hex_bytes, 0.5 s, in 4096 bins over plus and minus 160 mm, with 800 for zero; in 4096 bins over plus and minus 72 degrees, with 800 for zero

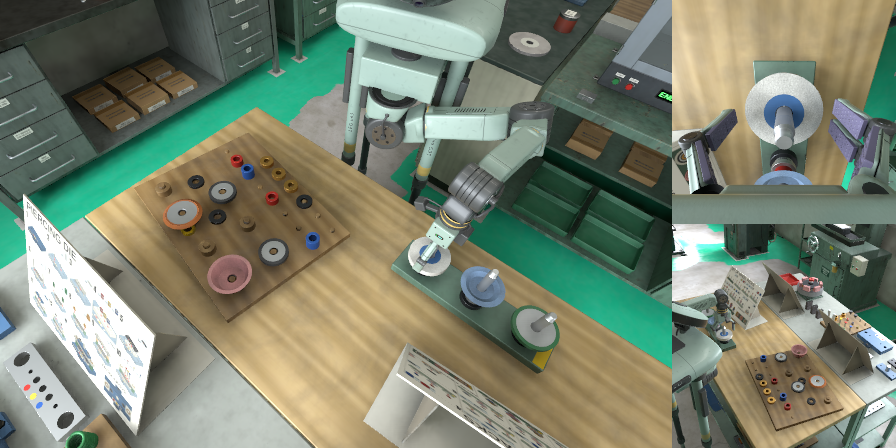R 260 733 435, -5 100 4, 64 0 77, 112. Base. Camera 835, 4 82 57, 100 -5 0

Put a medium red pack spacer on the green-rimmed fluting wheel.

A5B7784A58048007FF66E800800800
